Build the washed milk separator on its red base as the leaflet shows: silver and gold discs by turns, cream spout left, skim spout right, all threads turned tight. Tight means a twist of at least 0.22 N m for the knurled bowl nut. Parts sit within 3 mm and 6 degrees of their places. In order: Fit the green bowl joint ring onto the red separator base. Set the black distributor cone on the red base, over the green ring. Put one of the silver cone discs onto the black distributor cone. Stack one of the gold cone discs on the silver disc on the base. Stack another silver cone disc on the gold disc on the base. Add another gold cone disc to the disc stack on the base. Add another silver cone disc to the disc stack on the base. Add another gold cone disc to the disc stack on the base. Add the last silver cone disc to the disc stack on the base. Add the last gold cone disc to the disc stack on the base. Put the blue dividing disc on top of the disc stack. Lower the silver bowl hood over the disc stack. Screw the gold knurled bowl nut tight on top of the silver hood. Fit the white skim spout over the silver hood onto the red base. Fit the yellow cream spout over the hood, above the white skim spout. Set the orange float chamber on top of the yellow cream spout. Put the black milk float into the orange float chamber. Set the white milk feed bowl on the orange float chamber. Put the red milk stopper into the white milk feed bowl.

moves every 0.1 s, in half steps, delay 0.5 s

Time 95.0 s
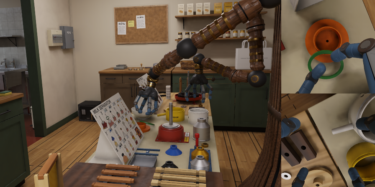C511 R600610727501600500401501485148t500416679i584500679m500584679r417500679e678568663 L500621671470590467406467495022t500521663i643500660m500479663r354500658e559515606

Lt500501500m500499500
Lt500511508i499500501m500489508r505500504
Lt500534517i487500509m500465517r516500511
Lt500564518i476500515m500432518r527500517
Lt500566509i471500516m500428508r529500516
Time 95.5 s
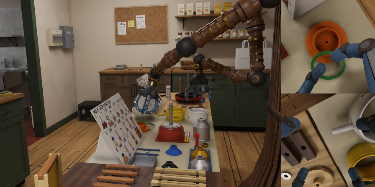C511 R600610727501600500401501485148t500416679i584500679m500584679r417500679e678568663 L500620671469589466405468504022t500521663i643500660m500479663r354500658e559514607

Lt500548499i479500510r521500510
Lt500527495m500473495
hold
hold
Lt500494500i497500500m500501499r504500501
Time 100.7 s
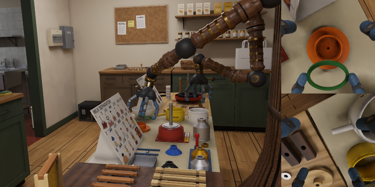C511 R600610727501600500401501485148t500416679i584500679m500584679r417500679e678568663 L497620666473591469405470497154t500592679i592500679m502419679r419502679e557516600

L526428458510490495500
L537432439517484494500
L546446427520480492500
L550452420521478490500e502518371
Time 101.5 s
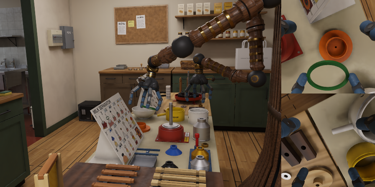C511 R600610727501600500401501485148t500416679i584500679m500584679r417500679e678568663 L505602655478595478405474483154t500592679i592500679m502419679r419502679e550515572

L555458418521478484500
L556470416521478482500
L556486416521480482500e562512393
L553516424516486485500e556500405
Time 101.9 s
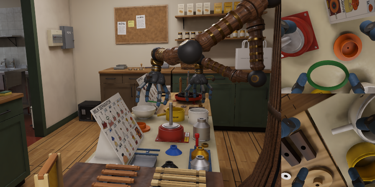C511 R600610727501600500401501485148t500416679i584500679m500584679r417500679e678568663 L516592638488599492408486463154t500592679i592500679m502419679r419502679e556520544

L543548435508492490500
L532578458502496494500
L518594479
L509598493
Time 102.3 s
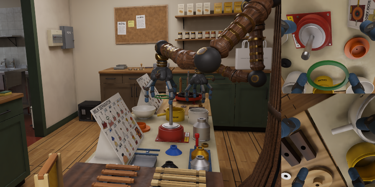C511 R600610727501600500401501485148t500416679i584500679m500584679r417500679e677568664 L528585621499600508414503448154t500592679i592500679m502419679r419502679e571527520

L505594498
L503574499500500500500
L503550499
L503526499
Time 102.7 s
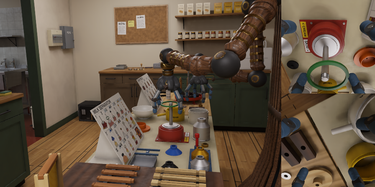C511 R600610727501600500401501485148t500416679i584500679m500584679r417500679e677568664 L535601611503599512417509445154t500592679i592500679m502419679r419502679e583532511

L504508501
hold
hold
hold
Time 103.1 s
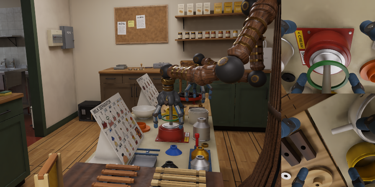C511 R600610727501600500401501485148t500416679i584500679m500584679r417500679e677568664 L535618610504599512417510445154t500592679i592500679m502419679r419502679e586536513

hold
hold
L503498503
hold
hold
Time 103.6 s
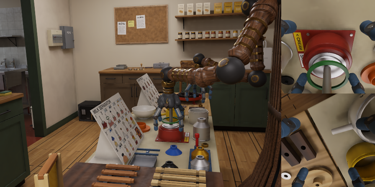C511 R600610727501600500401501485148t500416679i584500679m500584679r417500679e677568664 L536619610503599512417509445154t500592679i592500679m502419679r419502679e587537513

hold
L503508499
L504520495
L503524497
L503522499
L502520501
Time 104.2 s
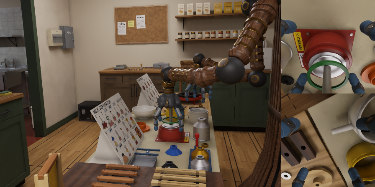C511 R600610727501600500401501485148t500416679i584500679m500584679r417500679e677568664 L536619611503599512417509445154t500592679i592500679m502419679r419502679e587537513

L502514501
L504506501
Lm496506500r505496500
hold
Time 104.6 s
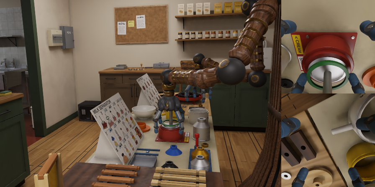C511 R600610727501600500401501485148t500416679i584500679m500584679r417500679e677568664 L536624610503599512417510445154t500592679i592500679m502419679r419502679e588538514

hold
Lm500491499r491500499
hold
Lm500491499r491500499
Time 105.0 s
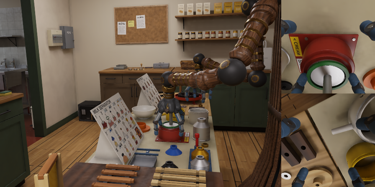C511 R600610727501600500401501485148t500416679i584500679m500584679r417500679e677568664 L536625610503599513417510445154t500592679i592500679m502419679r419502679e589538514

Lm500493499r494500500
Lm499496500r497499500
Lr498499501
Lm498499501r498499501
Lm499499501
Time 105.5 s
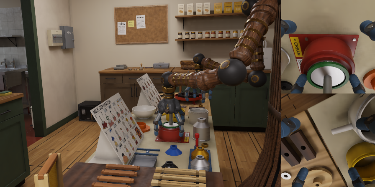C511 R600610727501600500401501485148t500416679i584500679m500584679r417500679e677568664 L536626610503599513417510445160t500592679i592500679m502413678r413501678e589538514

Lm499498501r497499500
Lm500497500r497500500
Lr497500500
Lm500498500
L502494501500498500500t500497500i497500500m500503500r503500500
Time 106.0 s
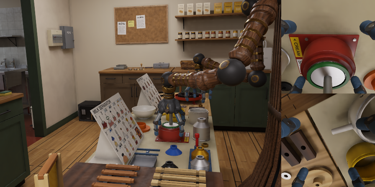C511 R600610727501600500401501485148t500416679i584500679m500584679r417500679e677568664 L536626610503599512417509445168t500592679i592500679m500405679r404500679e588538514

L502476501500490500500t500492500i492500500m500509500r509500500
L503456499500480500500t500489500i488500500m500512500r512500500
L502438494499472497500i488500500m500512500r512500500
L501430485499466497500i488500500m500512500r512500500
L497444463499464497500t500497500i488500500m500512500r512500500
L494466440497464497500t500496500i488500500m500512500r512500500
L492488427498464495500t500493500i488500500m500512500r512500500
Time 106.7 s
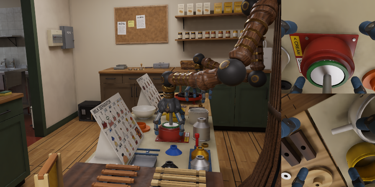C511 R600610727501600500401501485148t500416679i584500679m500584679r417500679e677568664 L536623610503599513420510441158t500587679i587500679m500409679r409500679e589538513

L494506423498464495500t500492500i488500500m500512500r512500500
L495514421497464497500t500491500i488500500m500512500r512500500
L492512423496464499500t500489500i488500500m500512500r512500500
L492512423496464499500t500488500i488500500m500512500r512500500
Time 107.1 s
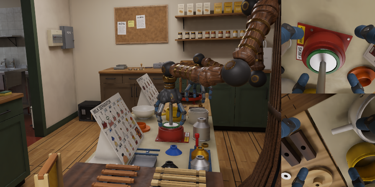C511 R600610727501600500401501485148t500416679i584500679m500584679r417500679e677568664 L535610604501599512438510422136t500580678i572500679m500424679r424500679e595539508

L494512423497464497500t500488500i488500500m500512500r512500500
L494512423497464497500t500488500i488500500m500512500r512500500
L494512423494464498500t500489500i488500500m500512500r512500500
L493512425494464498500t500489500i488500500m500512500r512500500
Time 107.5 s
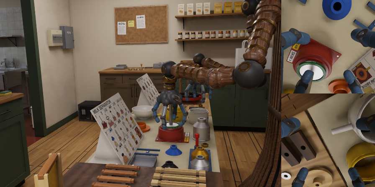C511 R600610727501600500401501485148t500416679i584500679m500584679r417500679e677568664 L533611587500599511462510408112t500570679i558500679m500439679r438500679e605540502

L491512424494464498500t500489500i495500500m500512500r512500500
L492512423494464498500t500489500i495500500m500505500r505500500
L494510423494464498500t500489500m500505500r506500500
L494510423494464498500t500498499i493500498m500506498r506500498
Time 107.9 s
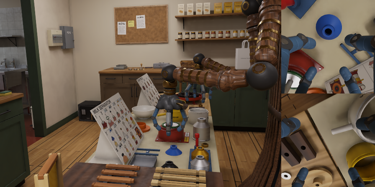C511 R600610727501600500401501485148t500416679i584500679m500584679r417500679e677568664 L531614569499600509489509401081t500554679i543500679m500453679r453500679e615541498

L494510423494464498500t500492496i483500493m500518493r518500493
L494512423494464500500t500496500i501500500m500501500r501500500
L492512427494466500500t500494499i494500498m500506498r506500498
L494508440496470499500t500504503i509500504m500492504r492500504
